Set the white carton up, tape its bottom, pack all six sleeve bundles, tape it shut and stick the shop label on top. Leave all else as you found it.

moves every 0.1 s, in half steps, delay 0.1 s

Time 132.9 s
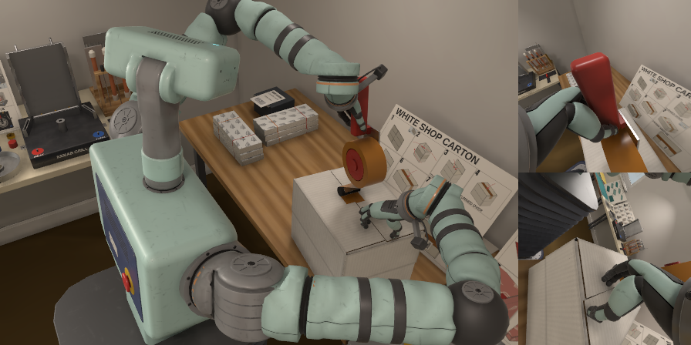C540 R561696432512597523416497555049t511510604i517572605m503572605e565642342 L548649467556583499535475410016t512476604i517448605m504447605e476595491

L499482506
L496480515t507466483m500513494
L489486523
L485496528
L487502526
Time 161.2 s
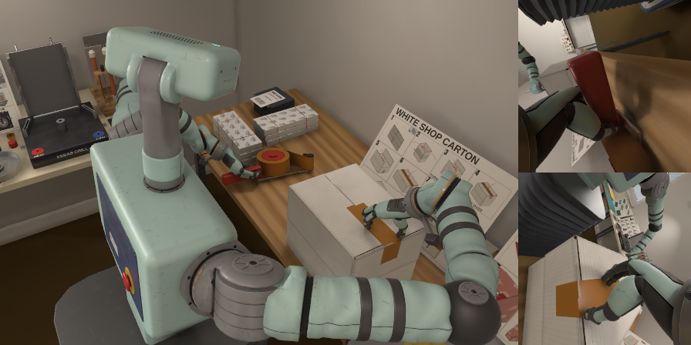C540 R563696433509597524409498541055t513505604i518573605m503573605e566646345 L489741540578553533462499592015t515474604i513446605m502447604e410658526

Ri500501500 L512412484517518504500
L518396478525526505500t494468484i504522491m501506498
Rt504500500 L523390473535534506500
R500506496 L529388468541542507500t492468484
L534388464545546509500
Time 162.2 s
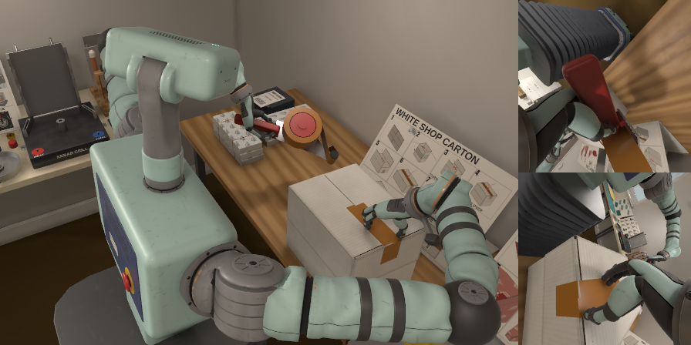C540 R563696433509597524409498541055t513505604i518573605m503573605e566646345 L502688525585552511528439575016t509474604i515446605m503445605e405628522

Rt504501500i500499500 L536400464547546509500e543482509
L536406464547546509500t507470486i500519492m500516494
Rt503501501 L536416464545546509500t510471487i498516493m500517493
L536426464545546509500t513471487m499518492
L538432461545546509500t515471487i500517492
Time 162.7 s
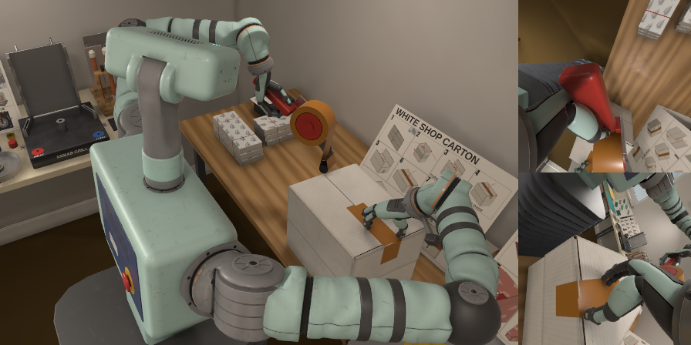C540 R563696433509597524409498541055t513505604i518573605m503573605e566646345 L512663514580560497559421517014t501472602i518449604m505442606e420622524

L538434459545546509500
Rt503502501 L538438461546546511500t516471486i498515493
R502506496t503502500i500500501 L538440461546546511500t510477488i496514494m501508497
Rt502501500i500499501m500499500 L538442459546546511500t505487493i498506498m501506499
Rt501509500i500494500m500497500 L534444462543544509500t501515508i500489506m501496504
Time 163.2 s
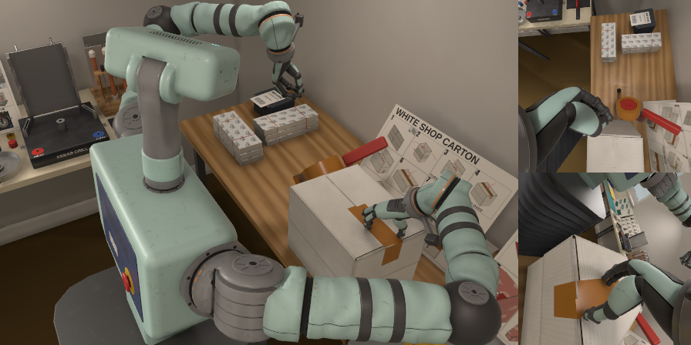C540 R563696432509597524409498542055t513505605i518573605m503573605e565646345 L521648505572569492562431462000t511454597i517460600m503453602e435614523

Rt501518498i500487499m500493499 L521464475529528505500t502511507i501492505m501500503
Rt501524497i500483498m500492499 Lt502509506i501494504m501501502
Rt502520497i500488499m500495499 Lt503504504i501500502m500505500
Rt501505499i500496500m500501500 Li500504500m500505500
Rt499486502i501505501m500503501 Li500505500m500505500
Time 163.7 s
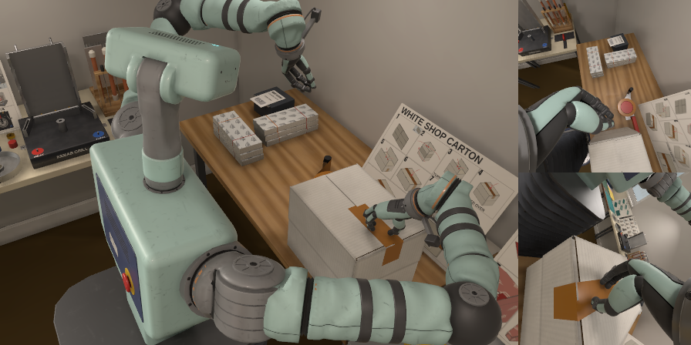C540 R563696433508597524409497542026t514526602i517562605m503565604e565647345 L524643501568573492556441442000t512464605i518454606m503455605e443608519

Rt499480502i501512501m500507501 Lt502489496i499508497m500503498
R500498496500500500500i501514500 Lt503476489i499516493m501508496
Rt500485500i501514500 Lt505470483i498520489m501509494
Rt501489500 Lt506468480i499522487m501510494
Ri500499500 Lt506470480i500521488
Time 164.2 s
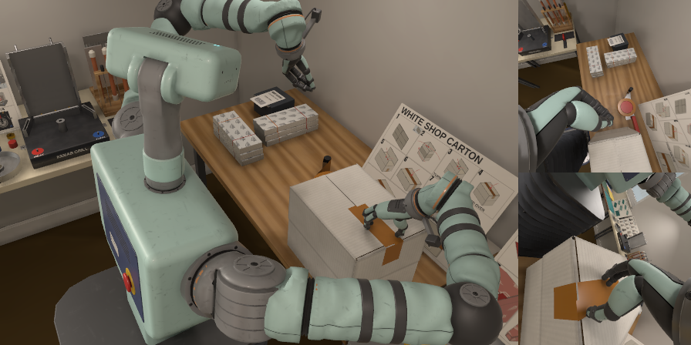C540 R563696432508597524409497542054t512507604i518576605m503572605e565647345 L525643501568573492556441442000t511460604i516457605m505457604e442608519

Rt502494500i500496500 Lt505472481i499519489m500509495
Lt506476483i499515491
Rt502498500 L502506500496492498500t503492495i501502499m501498500
Rt502500500i500499500 L504518502489478495500t500529507i503473505m499473503
Rt502501500 L507532505481464490500t497568500i505443500m498446497
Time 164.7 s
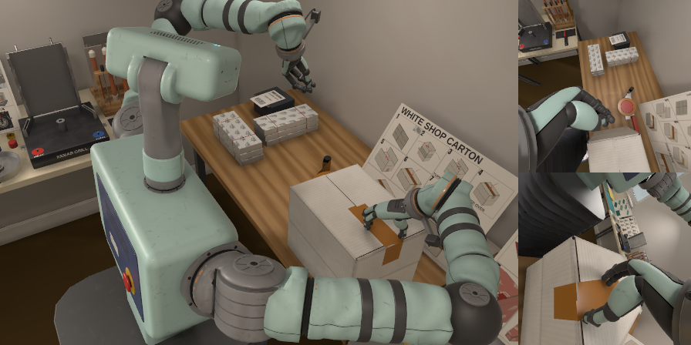C540 R563696432508597524409497542059t513501604i518573605m503572605e565646344 L525645502570571495559438449000t512453599i519458604m502454604e443610520

Rt501502500 L509544509472452487500t498574495i502435491m500438490
Rt501503500i500499500 L509552509470444485500t500557486i501454487m502459488
R498498500t501504500 L511554509470442485500t501528486i497480489
Rt501505500 L513552509468442486500t501511492i497491493m501492495
Rt500505500 L513552509468442488500m500496497
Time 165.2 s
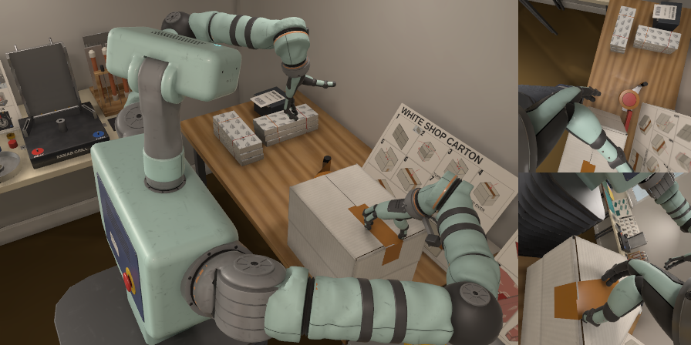C540 R563696432508597524409497542057t514503604i518573605m503572605e565646344 L529659505577563514563423502081t510529593i520394595m503394595e445621524

Rt500505500 L513552509469442492500t502502498
Rt499505500 L513550511469440494500m500499499
Rt499505501 L513550511469440494500t502499500i499501499
Rt499505501 L513550511469442494500t500499500
L515550510469442494500
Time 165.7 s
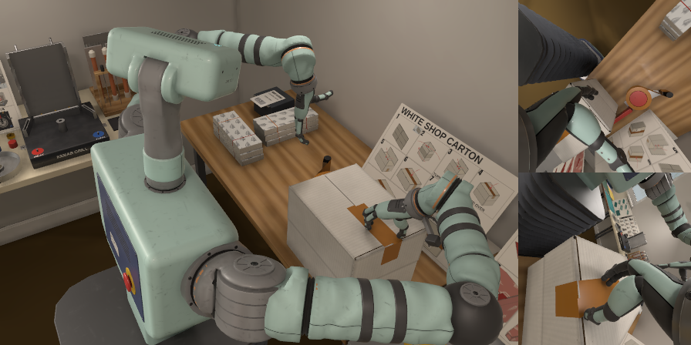C540 R563696432508597524409497542054t513506605i518573605m503572605e565646344 L533674509566566537541428556081t512530591i518392592m503391593e447633526

Rt500504500 L515550510469442496500t501500500
L515550510467440496500t501500500
L515548510468442498500
L515548510470442500500
L516550512470442500500
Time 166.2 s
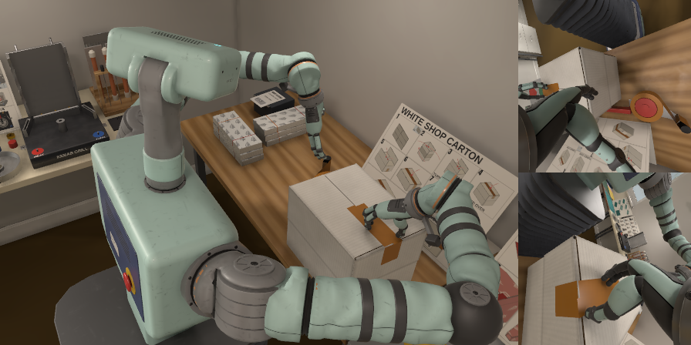C540 R563696432508597524409497542053t512507605i518573605m503572605e565646344 L537688512546576546502447585081t513529591i518392591m503391593e449643527

L516548512468442500500
Rt501501500 L516548512468442500500
L516550514468442500500
L516550516468442500500
Rt501501500 L516550514468442502500
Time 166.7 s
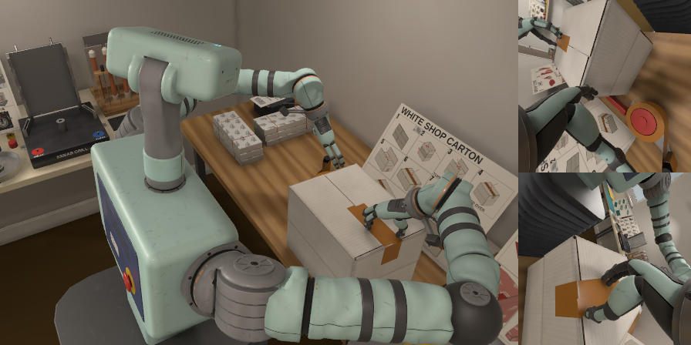C540 R563696432508597524409497542053t512507605i518573605m503572605e565646344 L541703516520590538453475585081t513529591i518392591m503391593e451655526

L516550514468442502500
Rt501501500 L516548516468442502500
Rt501500500 L514548516468442502500
L514550516468442500500
L514550516468442500500
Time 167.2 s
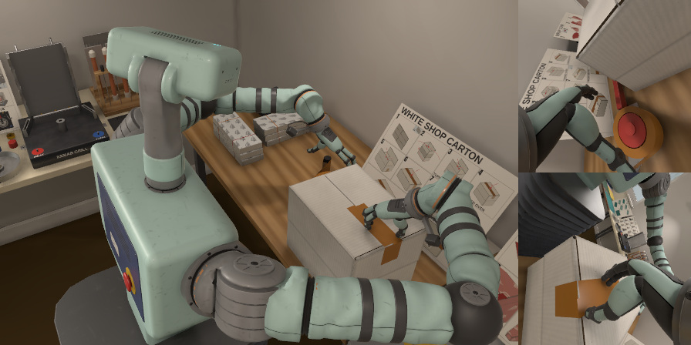C540 R563696433508597524409497542053t512507604i518573605m503572605e565646344 L545719520501600510411497546081t513529591i518392591m503391593e453670522

L512542515472452501500
Rt501500500 L509530509480464500500
L504516504490478499500
L500504500
hold
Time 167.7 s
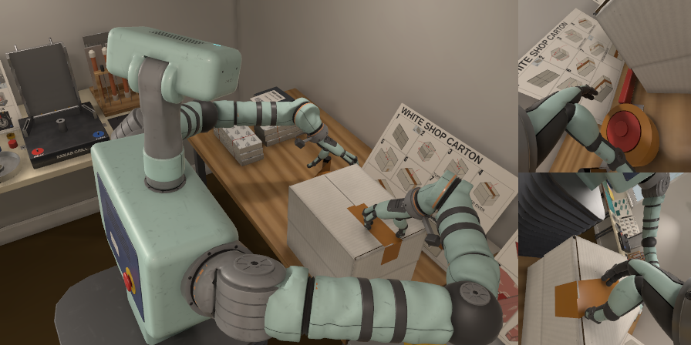C540 R563696433508597524409497542053t513507604i518573605m503572605e565646344 L548727522500600493402501518081t513529591i518392591m503391593e453676520

Rt501499500
L500496498500500500500t500499500m500502501
L500504498t500499501
L498512498t500492505i500504503m500505502
L498524498t500498502i500502502m500502501
L498534498t500494504i500504503m500503502
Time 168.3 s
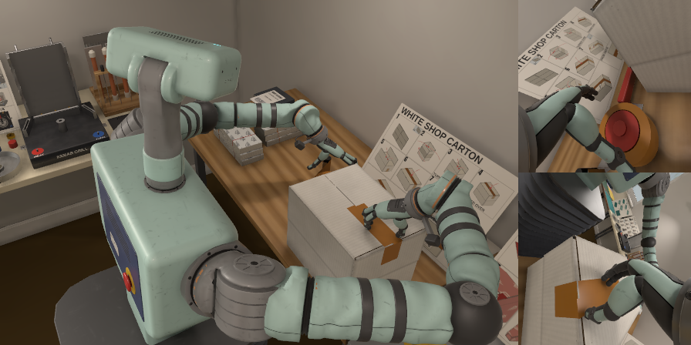C540 R563696433508597524409497542053t512506604i518573605m503572605e565646345 L548729522500600493402501518081t513526594i518394593m503394594e454678519

L498536498t500504498i500499500m500499500
L498532498t500503498
L498524500t500503498i500499499
L500520498
Rt502499501 L500514498
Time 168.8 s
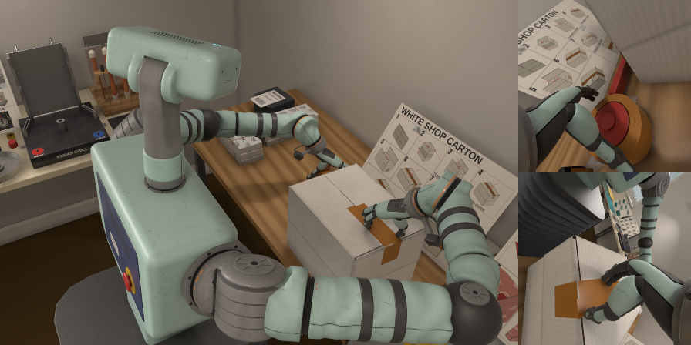C540 R563696433508597524409497542053t512506604i518573605m503572605e565646345 L547739522500600493402501518081t513527593i518394593m503394595e455682516

L498508498
L498504498
hold
Rt502498500
hold
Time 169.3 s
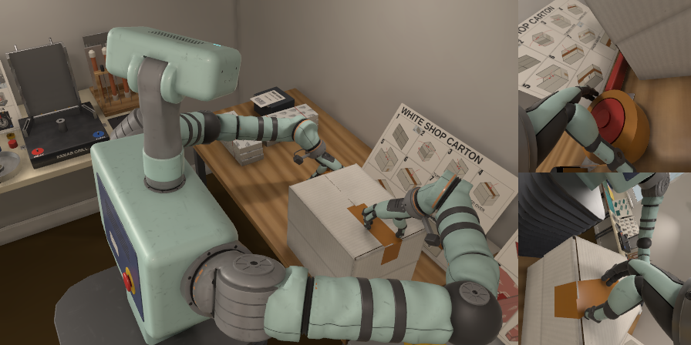C540 R563696433508597524409497542054t513506605i518573605m503572605e565646345 L547741523500600493402501518081t513527593i518394593m503394595e455683516

Rt502498499 Lt500499501m500501501
Lt500494504i500505504m500507505
Lt500488508i500510508m500512509
Lt500491506i500511508m500511507
Lt500502498i500505503m500506503
Rt501499500 Lt500501498m500501499
Lt500494502i499507502m501503499
